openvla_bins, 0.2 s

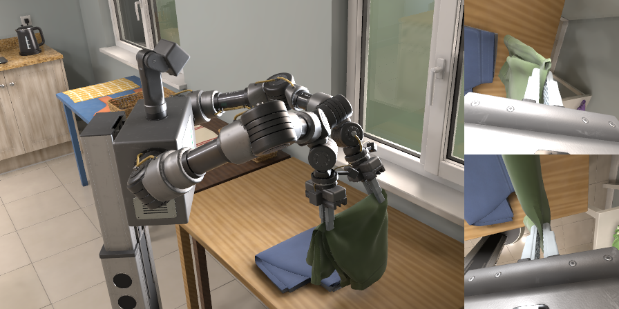R 259 190 1372, 12 92 36, 54 24 -81, 8. L 424 128 1469, 45 89 9, 44 -14 -88, 8. Base. Camera 1836, -8 -90 -43

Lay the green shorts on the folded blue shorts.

126 134 138 126 129 128 12 126 134 137 128 128 128 11 128 128 128
